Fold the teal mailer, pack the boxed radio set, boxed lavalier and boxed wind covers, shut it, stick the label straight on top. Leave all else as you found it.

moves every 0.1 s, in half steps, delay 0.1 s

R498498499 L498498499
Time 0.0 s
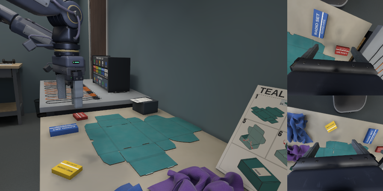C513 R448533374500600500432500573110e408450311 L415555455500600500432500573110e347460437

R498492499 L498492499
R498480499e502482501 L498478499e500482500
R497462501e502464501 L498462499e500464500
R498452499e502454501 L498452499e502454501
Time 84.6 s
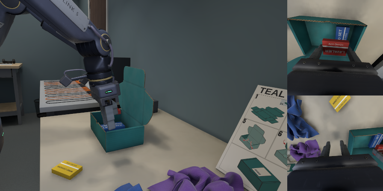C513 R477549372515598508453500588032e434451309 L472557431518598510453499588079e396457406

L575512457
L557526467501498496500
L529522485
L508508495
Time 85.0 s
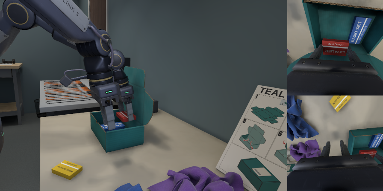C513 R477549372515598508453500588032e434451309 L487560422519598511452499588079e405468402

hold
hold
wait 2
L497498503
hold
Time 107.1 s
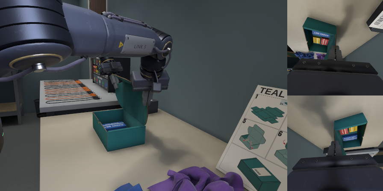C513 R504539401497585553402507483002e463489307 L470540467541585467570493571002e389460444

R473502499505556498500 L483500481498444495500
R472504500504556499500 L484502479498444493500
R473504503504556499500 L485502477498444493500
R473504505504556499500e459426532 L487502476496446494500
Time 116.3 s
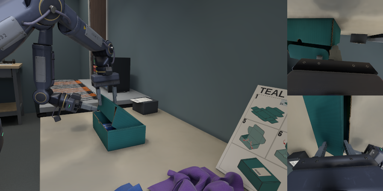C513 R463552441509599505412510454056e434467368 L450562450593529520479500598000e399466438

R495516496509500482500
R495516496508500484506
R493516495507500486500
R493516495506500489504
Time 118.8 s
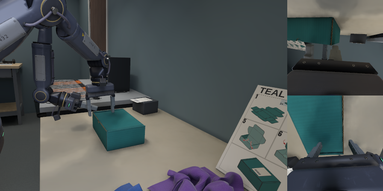C513 R457561437505600503411505455090e435467368 L449560451593531520479500598000e397464438

R577434464499500502500 L482454532464478483500
R580436463 L494448534447470476526
R577438464497500501460 L511456540440466472500
R574442465497500501460 L526466552437464468500
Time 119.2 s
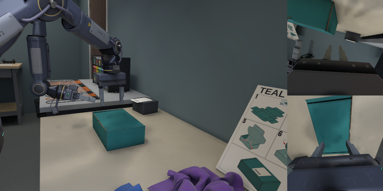C513 R471548431503600502411504454064e439465361 L445552457593526526467525591026e387458444

R546464479499500502460 L547486564436464470500e492510527
R516486491500500500460 L562498574438464471500e505522527
R498498499500500500460 L569506574440464472500
R498500499500500500460 L570510577438464471500
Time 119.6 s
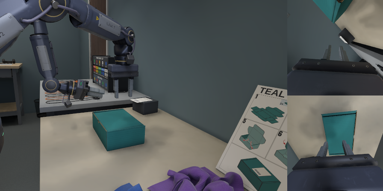C513 R482540426502600501411503454040e441466359 L454548470589522539457569559026e383459451

L570508577438464471500
L569510574442466472500
L568516572444468473500
L563526566451472478500
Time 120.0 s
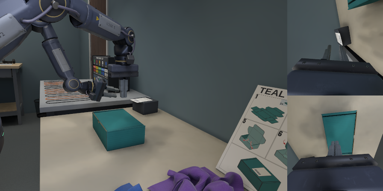C513 R482540426502600501411502454000e441466359 L469550486582525551465593512026e385465458

L552550551467482486500
L541568534484490492500
L522554515
hold
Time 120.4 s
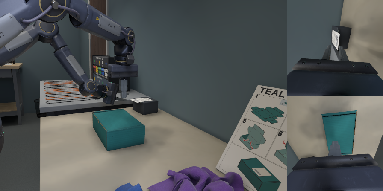C513 R482540426502600501411503454000e441466359 L481559498577529556476596483026e390477463

hold
hold
hold
hold
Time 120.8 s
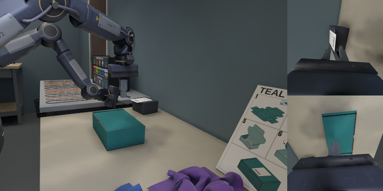C513 R482540426502600501411503454000e441466359 L482562498577529556477596483026e392480464

hold
R499500497 L498498499
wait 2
R499498497
hold
L511500506
L529504521
L538506529
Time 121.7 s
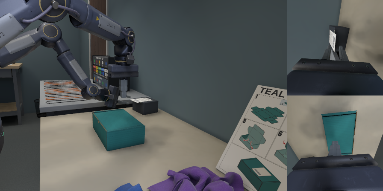C513 R482540426502600501411502454000e441466359 L483562499577529556476596483026e392480464

L533506525
L525502518
R499498497 L520500514
L514500509
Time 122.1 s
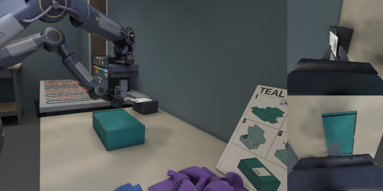C513 R482540426502600501411502454000e441466359 L490563504577529556476596483026e395485464

hold
L500498500
hold
L499498497500500500474
L499498497
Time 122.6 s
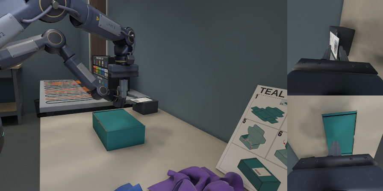C513 R482540426502600501411502454000e441466359 L492564506577529556476596483026e396487464

hold
hold
hold
hold
hold
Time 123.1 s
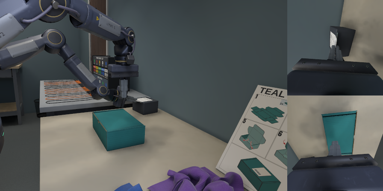C513 R482540426502600501411502454000e441466359 L492563506578528556477596483000e396487464

hold
L495490496
L492464493
L477436481503500497500e482448485
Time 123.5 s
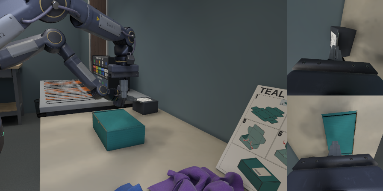C513 R482540426502600501411502454000e441466359 L492562506577529556477596483000e396486464

L455424465509500488500
L450432445509500486500
L454448428509502488500
L466470411507504492500
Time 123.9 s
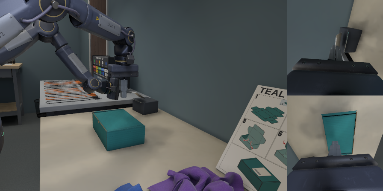C513 R482540426502600501411502454000e441466359 L484548498579521557483598488000e390475461

L476488396504506495500
L481496389501506496500
L484498388501506498500
L484500388501506498500
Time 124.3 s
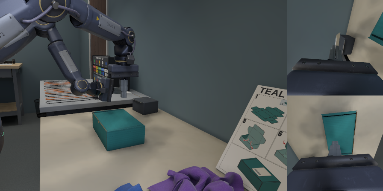C513 R482540426502600501411502454000e441466359 L478545476582516554487599491000e390469456

L484502386501508498500
L484502386503508499500
L484500386503506499500
L484498388501506498500
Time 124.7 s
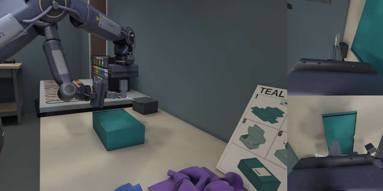C513 R482540426502600501411502454000e441466359 L475546453585515550487599492000e395468449

L482500385501508498500e533504444
L482500387501506498500
L482500387501506498500
L485500412500506500500
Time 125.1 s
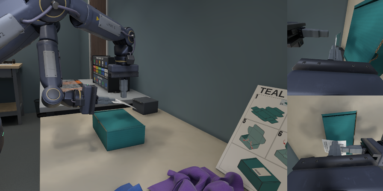C513 R482540426502600501411502454000e441467359 L471546429587514546488599493000e401469438

L492498457
hold
L499498502
hold
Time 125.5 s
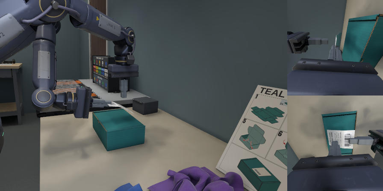C513 R482540426502600501411502454000e441467359 L470546421588514545487599493000e404470432

hold
R494508498 L499520497500498500500
R492518497 L499542497499498502500
R492524497 L497548497499498504500
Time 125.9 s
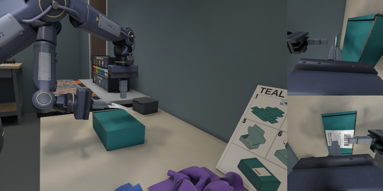C513 R481541426502600501411503454000e441466359 L470549421588515545487599493000e405471431

R492524497 L495542496499500504500
R491522497 L491534495497500503500
R492526497 L491528497496500505500
R492546497 L492516497
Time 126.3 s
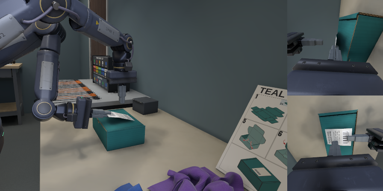C513 R480547426502600501411502454000e442467359 L469557420587518545484598492000e409478430

R494566498 L496506499
R495566496
R496554499
R498540499499500502500
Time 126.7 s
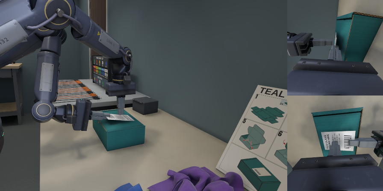C513 R479559425502600501411502454000e444470360 L469559420587519545483598491000e410479430

R498528499497500503500 L498498499500500500513
R498516499
R498516499
hold
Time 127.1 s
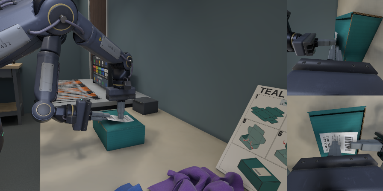C513 R479564425500600500411500454000e445473362 L469559420587520545483598491010e410479430

L494498498
R500504500503500499500 L482498491
R500504500504500495500 L466494481
R500504500503500492500 L446486472499500502500
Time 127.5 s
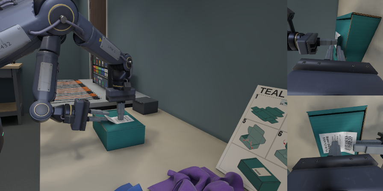C513 R479564425501600501411501454000e445473362 L466559419587519545483598491013e410479430

R498504499502500494500 L432478465499500504500
L423472459498500506500
R498504499501500498500 L423472459497500508500
L450482473
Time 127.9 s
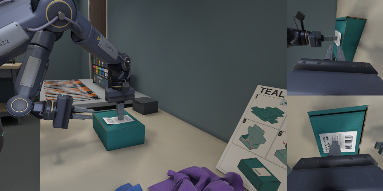C513 R479564425504600502411505454000e444472361 L452554412587523544480597490013e409475427

L480492491
hold
hold
R496494499499500502526 L492490523500502506527
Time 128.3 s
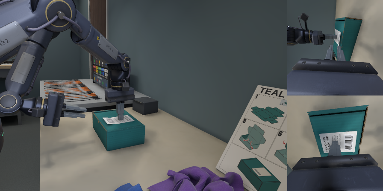C513 R479564425505600502411505454000e444472361 L448552410586524544478597489013e408473425

R493486495499500504500 L484482545502504513500
R486486493499500504500 L479474558503504516500
R482496491 L478474554502504518500
R488508493501500498500 L480474554500504517500
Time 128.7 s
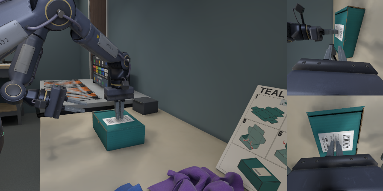C513 R478562424502600501411503454013e444471360 L445549419585531543469595491026e400465433

R494514498502500494500 L480476554500504517500
R498512499 L479476556502504518500
R498504499500500500540 L480476554502504518500
R498496499499500504540 L481476557502504518500
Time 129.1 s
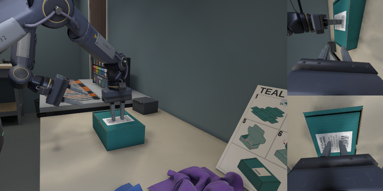C513 R477564424505600502411505454032e443470360 L442544430581542541457590493040e382454443

R496486499499500504531 L479474558500504517500
R498486499 L478474554501504515500
R499494497500500500500 L478474554503504516500
R499510497499500504500 L480476554502504518500
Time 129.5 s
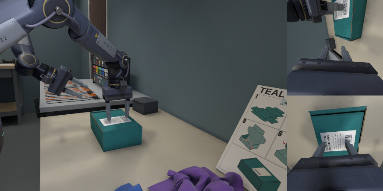C513 R477562424503600502411503454066e443470360 L438539442577551539447585496040e361445447

R501516498498500506500 L483476551501504515500
R498512499499500502500 L488484532500504511500
R498508499501500498500
R498508499501500496500
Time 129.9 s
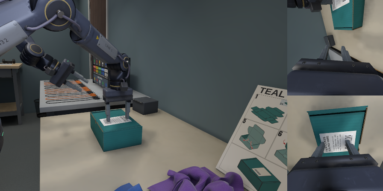C513 R477564424502600501411502455070e444471360 L435535451573557537439579498040e346441445

R498502499502500494500 L501500498
R499480497
R497454497500500500500
R498436493499502502500
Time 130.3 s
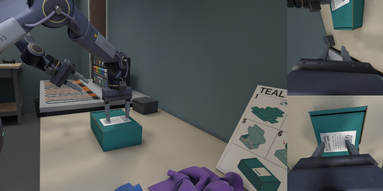C513 R477562424504600502411505455070e443469360 L435536451573558537439579498040e345441445

R498434482499506502500
R498440459502516501500
R498448435503526499500
R498450418503532499500
